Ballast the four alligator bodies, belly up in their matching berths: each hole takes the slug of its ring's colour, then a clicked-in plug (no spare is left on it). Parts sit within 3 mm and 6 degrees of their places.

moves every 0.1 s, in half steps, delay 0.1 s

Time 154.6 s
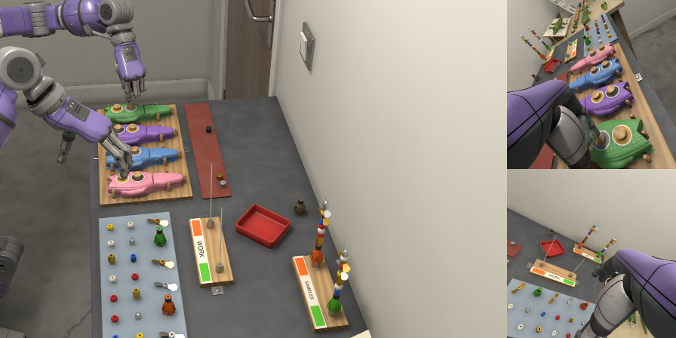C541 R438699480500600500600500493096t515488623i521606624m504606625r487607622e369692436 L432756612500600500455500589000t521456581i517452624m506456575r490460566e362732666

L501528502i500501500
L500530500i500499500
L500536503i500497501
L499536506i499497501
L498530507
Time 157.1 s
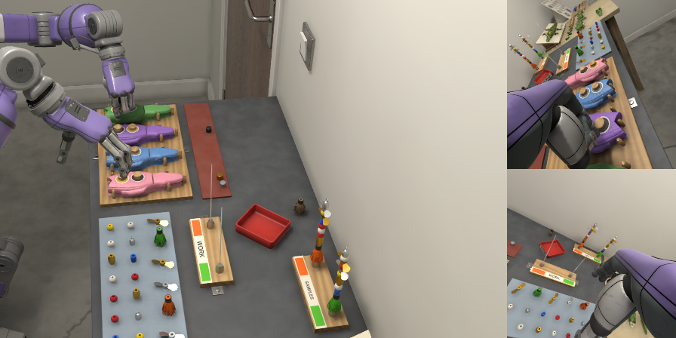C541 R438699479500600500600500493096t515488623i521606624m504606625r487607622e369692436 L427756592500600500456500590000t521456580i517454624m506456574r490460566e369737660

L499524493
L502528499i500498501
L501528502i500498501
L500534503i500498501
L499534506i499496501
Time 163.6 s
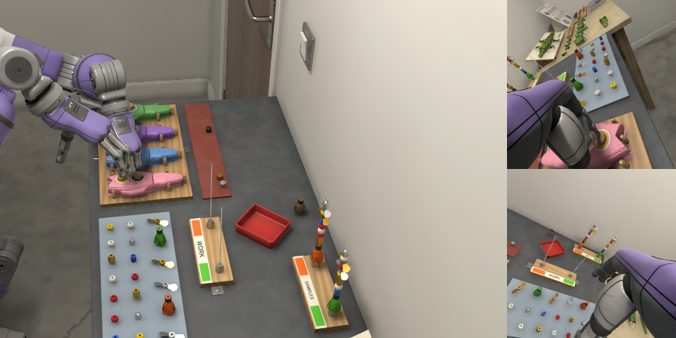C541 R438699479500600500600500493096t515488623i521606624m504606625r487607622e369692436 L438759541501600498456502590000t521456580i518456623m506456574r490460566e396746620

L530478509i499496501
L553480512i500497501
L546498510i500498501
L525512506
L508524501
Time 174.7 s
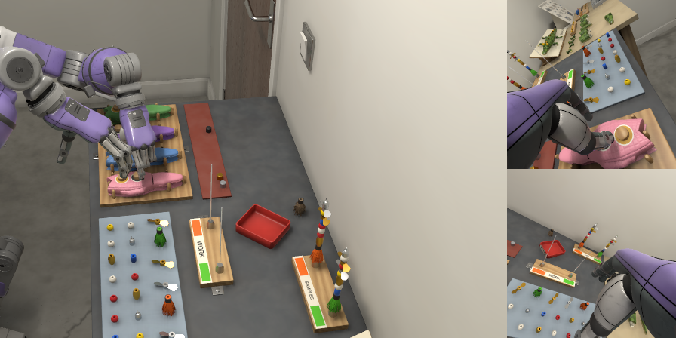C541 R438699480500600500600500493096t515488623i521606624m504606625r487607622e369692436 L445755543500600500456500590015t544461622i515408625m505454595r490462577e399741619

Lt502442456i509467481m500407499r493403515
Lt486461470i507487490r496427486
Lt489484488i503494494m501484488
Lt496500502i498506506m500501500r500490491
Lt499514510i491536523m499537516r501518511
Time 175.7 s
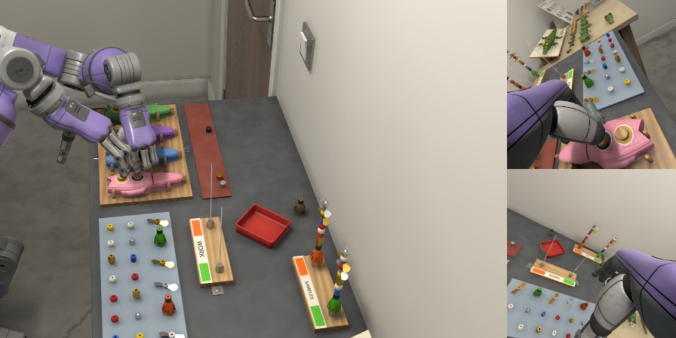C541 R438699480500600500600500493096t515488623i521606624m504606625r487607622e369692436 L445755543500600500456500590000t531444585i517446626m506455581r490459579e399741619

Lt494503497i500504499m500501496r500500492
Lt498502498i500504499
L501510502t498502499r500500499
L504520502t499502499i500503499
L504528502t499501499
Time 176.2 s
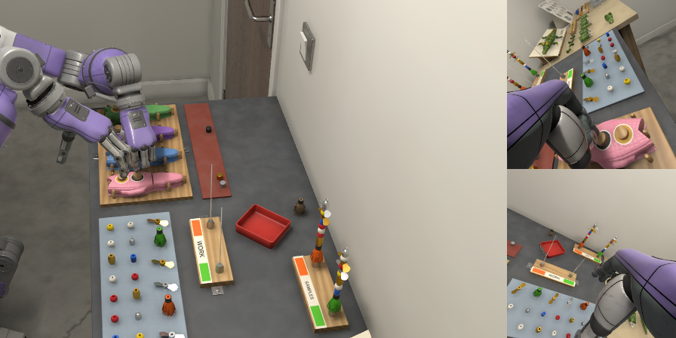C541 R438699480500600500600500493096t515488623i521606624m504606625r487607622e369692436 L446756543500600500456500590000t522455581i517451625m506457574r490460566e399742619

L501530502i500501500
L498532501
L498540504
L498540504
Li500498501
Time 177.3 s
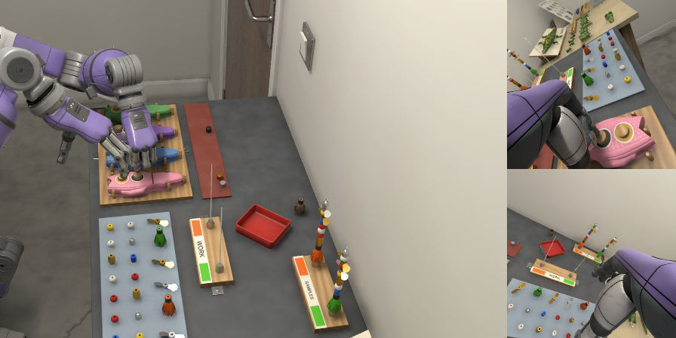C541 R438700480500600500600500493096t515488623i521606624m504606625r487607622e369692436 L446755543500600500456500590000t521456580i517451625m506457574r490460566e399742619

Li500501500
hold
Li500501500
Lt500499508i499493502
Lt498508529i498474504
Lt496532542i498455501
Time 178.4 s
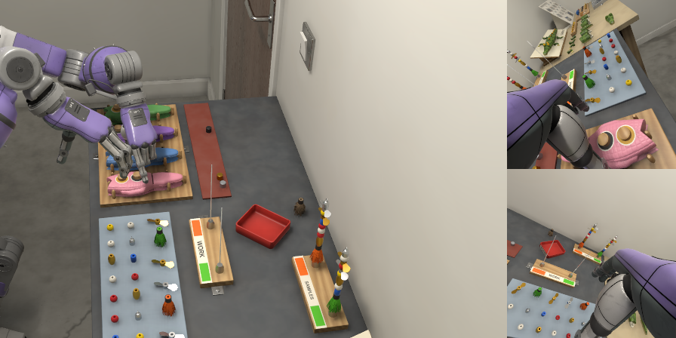C541 R438699480500600500600500493096t515488623i521606624m504606625r487607622e369692436 L446754543500600500456500590067t515508624i515396624m506457574r490460566e400741618

hold
Lt500492501i500503501
Lt500486501i500508501
Lt500488501i500511502
Lt500488500i500512500
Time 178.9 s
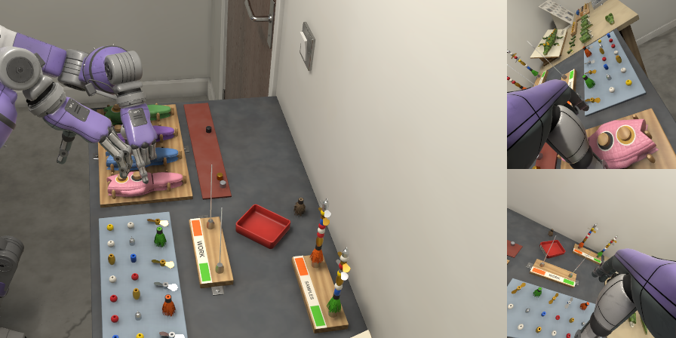C541 R438699480500600500600500493096t515488623i521606624m504606625r487607622e369692436 L446754543500600500456500590061t515504624i515399625m506457574r490460566e400741618

Lt500487500i500512500
Lt500487500i500510500
Lt500488500i500512500
Lt500490500i500512500
Lt500491500i500511500
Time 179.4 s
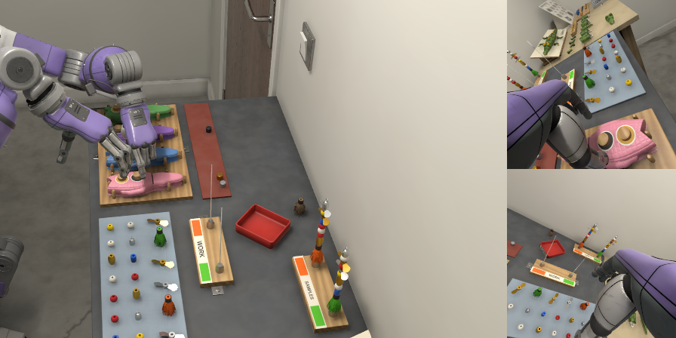C541 R438699480500600500600500493096t515488623i521606624m504606625r487607622e369692436 L446754543500600500456500590033t515485625i515418626m506457574r490460566e400741618

Lt500499500i500505500
Lt500497499i500506499m500500499r500500499
Lt500499500i500503500m500500501r500499500
Lt500497500i500504500m500500501r500499500
Lt500501500i499500500r500500501
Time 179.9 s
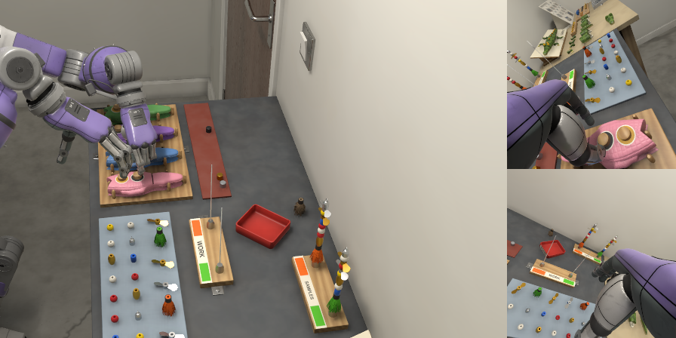C541 R438699480500600500600500493096t515488623i521606624m504606625r487607622e369692436 L446754543500600500456500590019t515477624i515430625m506457573r490460566e400741618

Lt500495499i500505499m500500499r500500499
Lt500498500i500502500m500499500r500501500
Li500502500
Lt500495499i500506499m500500499r500500499
L500502500t500499500i500501500m500500501r500499500
L499516498t500501500i500499500m500500501r500500501
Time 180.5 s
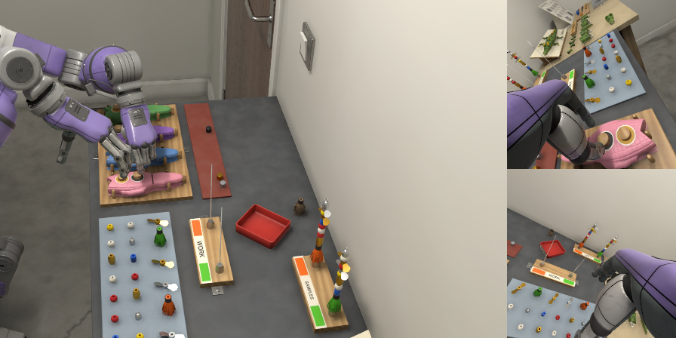C541 R438699480500600500600500493096t515488623i521606624m504606625r487607622e369692436 L446754543500600500456500590013t515473624i515434625m506456574r490460566e400741618

L498530497r500500501
L498532497
L499524498
L500512500
hold
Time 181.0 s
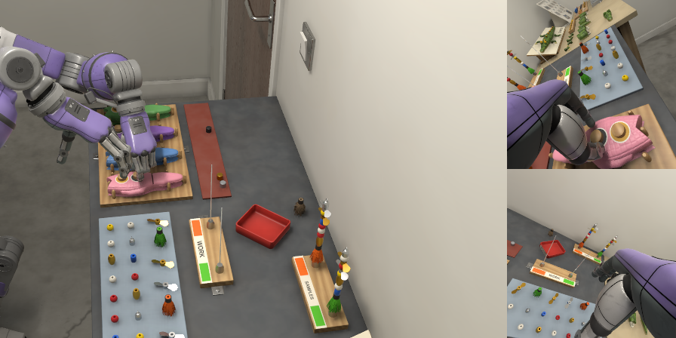C541 R438699480500600500600500493096t515488623i521606624m504606625r487607622e369692436 L446760543500600500456500590015t515474624i515433625m506456574r490460566e398744619

hold
hold
Lt500496500i500503500
hold
Li500503500
Lt500497500i500504500
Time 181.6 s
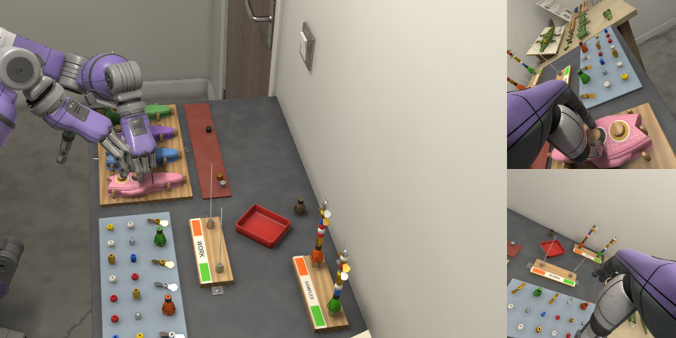C541 R438699480500600500600500493096t515488623i521606624m504606625r487607622e369692436 L446760543500600500456500590010t515471624i516435625m506456574r490460566e398744619

Lt500497500
Lt499500500i500501500
Lt500496499i500504499m500500498r500500498
Lm500500497r500500497
Lt501495499i501505499m500500497r500500497
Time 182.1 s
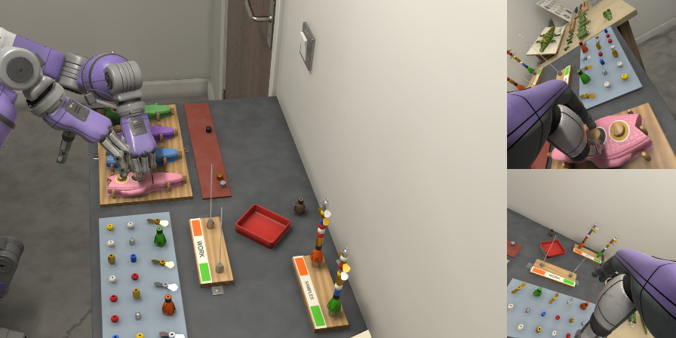C541 R438699480500600500600500493096t515488623i521606624m504606625r487607622e369692436 L446760543500600500456500590007t515469624i515438625m506456573r490460565e398744619

L498500501t501495499m500500497r500500497
L497498502m500500497r500500497
L498496504i500504499m500500497r500500497
L498488501m500500497r500499498
L500474500
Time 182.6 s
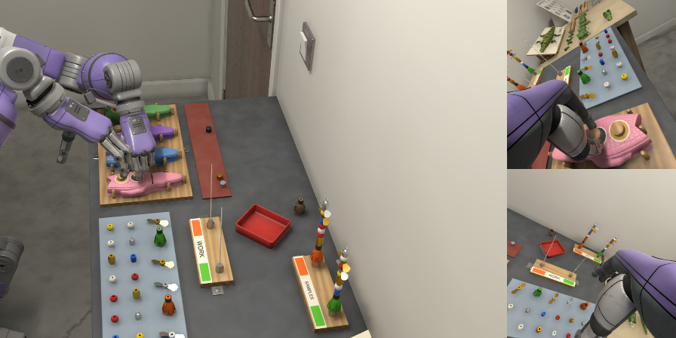C541 R438699480500600500600500493096t515488623i521606624m504606625r487607622e369692436 L445760543500600500456500590007t515469624i516438625m506456569r490459560e397744619

L500472500
hold
hold
hold
L500488500
L500478500
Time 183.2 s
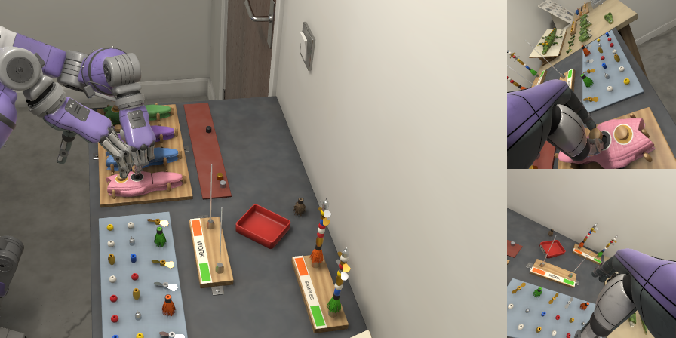C541 R438699480500600500600500493096t515488623i521606624m504606625r487607622e369692436 L445756543500600500456500590007t515469624i516438625m506456567r490459560e399742619

L500482500
L500496500
L500518500
L500532500
L500528500
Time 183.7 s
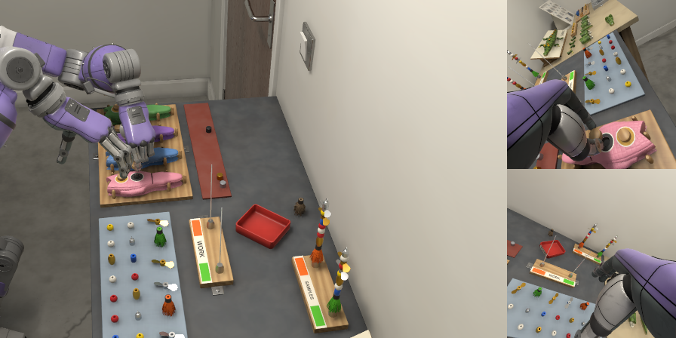C541 R438699480500600500600500493096t515488623i521606624m504606625r487607622e369692436 L445754543500600500456500590007t515469624i516438625m506456567r490459560e399741618

hold
hold
hold
L502506499
L503510498
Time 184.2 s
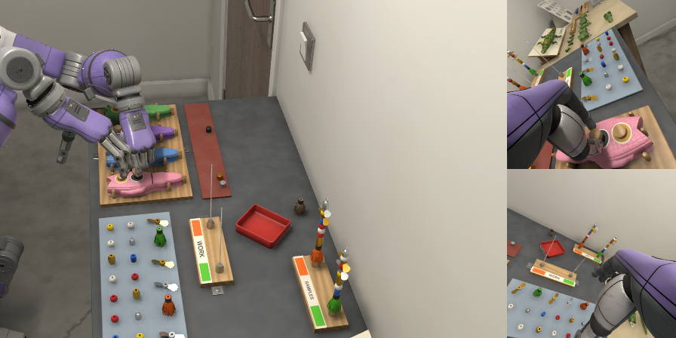C541 R438699480500600500600500493096t515488623i521606624m504606625r487607622e369692436 L445757543500600500456500590007t515469624i516438625m506456567r490459560e398743619

L502514499
L500514500
L500510500
hold
hold
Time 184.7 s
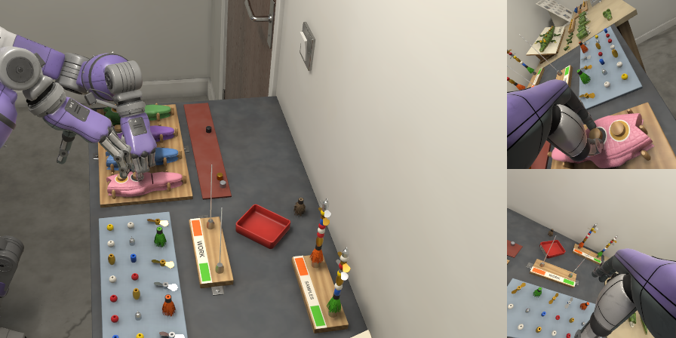C541 R438699480500600500600500493096t515488623i521606624m504606625r487607622e369692436 L446760543500600500456500590007t516469624i516438625m506456567r490459560e397744619

Lt500496499m500500499r500500499
Lt500499500i500501500m500500499r500500499
Lt500501500i500499500m500500501r500500501
Lt500501500i500499500m500500501r500500501
Lt500502500i500498500
Lt500502500i500497500
Lt500504500i500496500
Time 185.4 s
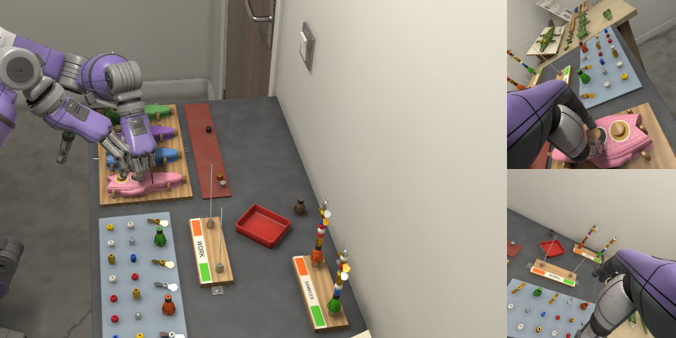C541 R438699480500600500600500493096t515488623i521606624m504606625r487607622e369692436 L446760543500600500456500590009t515471624i516437625m506456567r490459560e397744619

Lt500503500i500496500m500500502r500501502
Li499497500r500501504
Lt500501500m500500502r500501504
L500498500m500500502r500500503
L500490500m500500502r500500502
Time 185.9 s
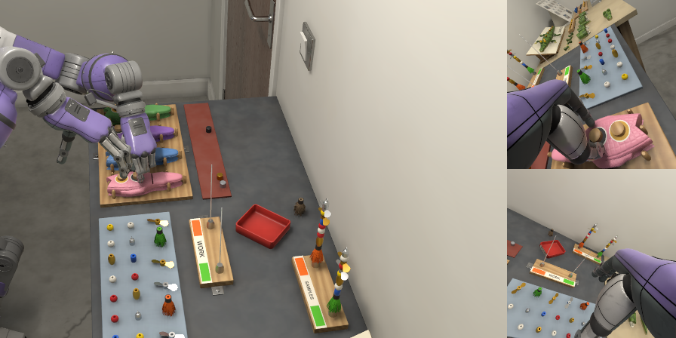C541 R438699480500600500600500493096t515488623i521606624m504606625r487607622e369692436 L446760543500600500456500590015t515474624i515432625m506456569r490460563e397744619

L500480500m500500502
L500476500m500500502r500500501
L500476500m500500502
L500484500m500500502
Lm500500502
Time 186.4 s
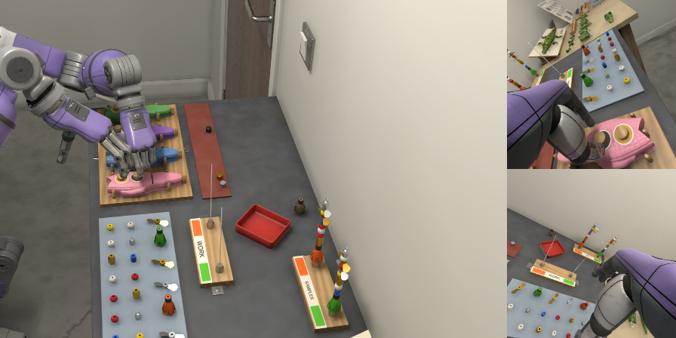C541 R438699480500600500600500493096t515488623i521606624m504606625r487607622e369692436 L446756543500600500456500590016t515475624i515432625m507456572r490460566e399742618

L500500500
hold
Li500499500
Lt515495500i500489501m499501504r500500502
Lt539477493i501464497m498491530r500501516
Lt549457478i505442484m496449551r497475547
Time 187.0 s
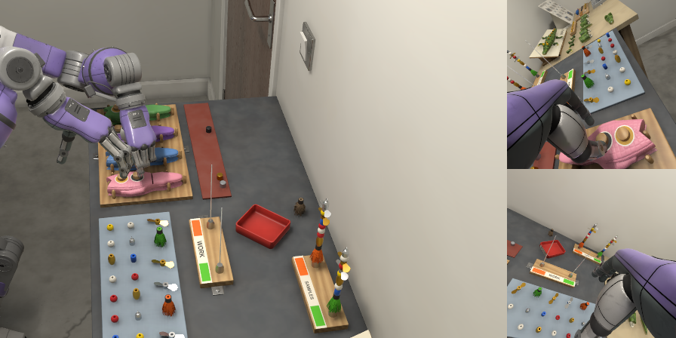C541 R438699480500600500600500493096t515488623i521606624m504606625r487607622e369692436 L446755543500600500456500590017t525472625i515424626m506457578r490460567e399742618

Lt535443462i507445475m497404531r493424546
Lt502442456i509466479m500407499r493403516
Lt489463470i507486489m502447480r496422482
Lt492486489i505494494m502483488r499473486
Lt501502502i498507507m500500499r500495495
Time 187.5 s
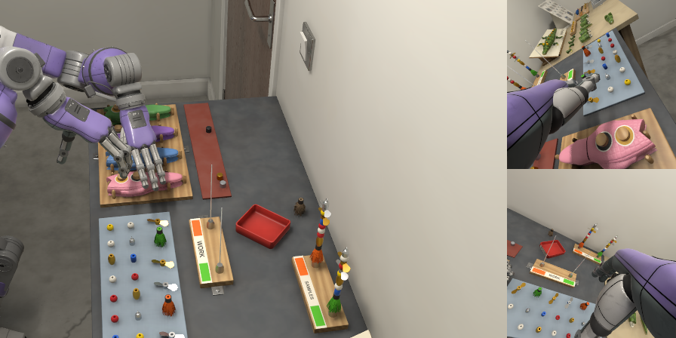C541 R438699480500600500600500493096t515488623i521606624m504606625r487607622e369692436 L446755543500600500456500590027t561399576i525360601m504354610r483361604e399742618

Lt498515511i491536524m499543518r501525515
Lt487528513i490570527m500589501r504568512
Lt474539507i495574515m502591464r506592478
Lt467540494i500554500m503555453r506568452
Lt476529492i502525496m502516470r503527454
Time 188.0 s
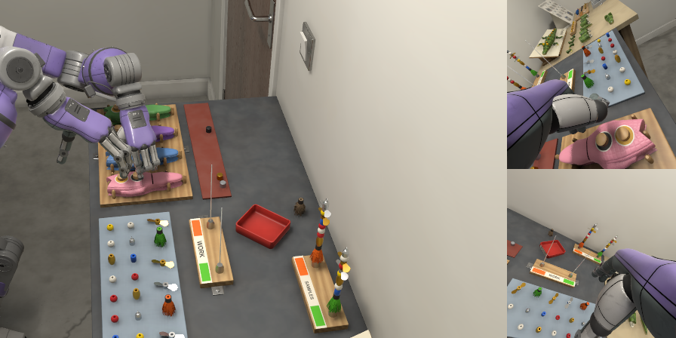C541 R438699480500600500600500493096t515488623i521606624m504606625r487607622e369692436 L446755543500600500456500590000t541433589i516435628m505451596r488448601e399742618

Lt487514494i501509498m500502492
Lt495505497i500504499m500500494r500500492
L500500500499500498500t497503498i500503499
L498502504487500493500
L499504508476500489500
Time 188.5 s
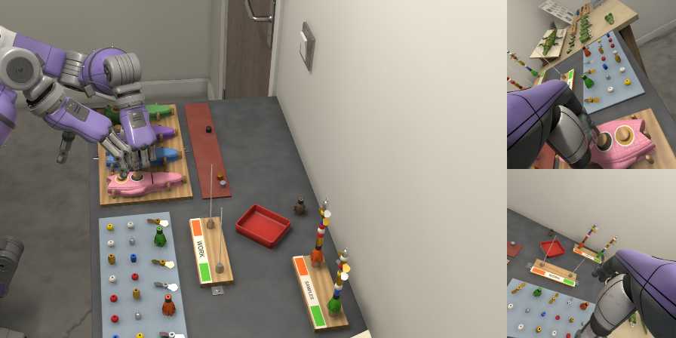C541 R438699479500600500600500493096t515488623i521606624m504606625r487607622e369692436 L446755543501600499456501590000t522455580i517452624m506456575r490460566e399742618

L499510508480500490500
L501516504
L500528500
L500536500
L498538501i500499501
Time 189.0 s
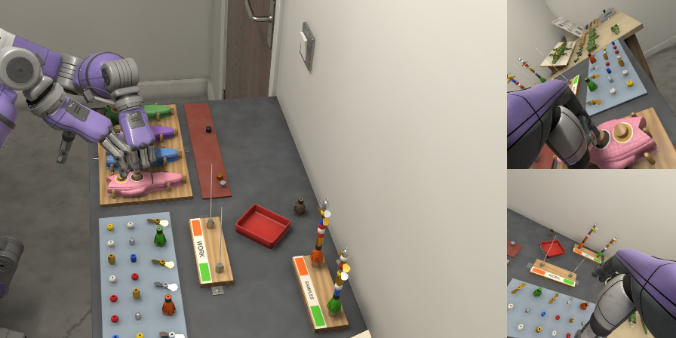C541 R438699479500600500600500493096t515488623i521606624m504606625r487607622e369692436 L446758543507599487456515589000t521456580i517453624m506456575r490460566e393748623

L500548503i500499501
L498548504
L498540504i499497501
L498508504i499496501
L498474504i499496501
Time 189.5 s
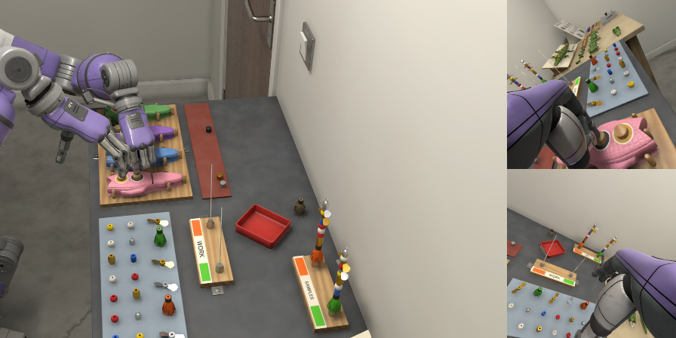C541 R438699480500600500600500493096t515488623i521606624m504606625r487607622e369692436 L446759543508599486456516588000t521456580i518454624m506456575r490460566e392748623

L500468503
L500478500i500501500
Li500503499
Li500501500
hold
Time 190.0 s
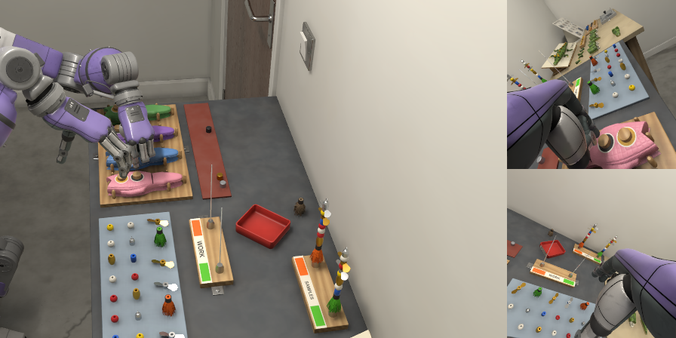C541 R438699480500600500600500493096t515488623i521606624m504606625r487607622e369692436 L446754544506599488456514589000t521456580i517453624m506456575r490460566e395746623

L500498500t500500508i499490503
Lt498508529i497473504
Lt496532542i498455501
Lt495551533i499453497
Lt496546514i500466495
Lt498527500
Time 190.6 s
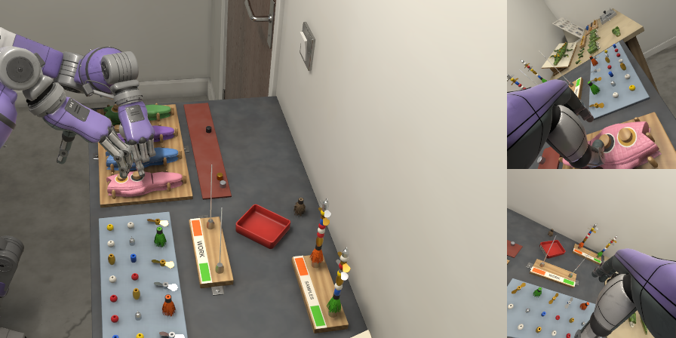C541 R438699480500600500600500493096t515488623i521606624m504606625r487607622e369692436 L446754544506599488456514589035t517485624i515412628m506456575r490460566e395746623

Lt499510498
Lt500504499
Lt500497501i500503501
Lt500491501i500509502
Lt500488501i500511501
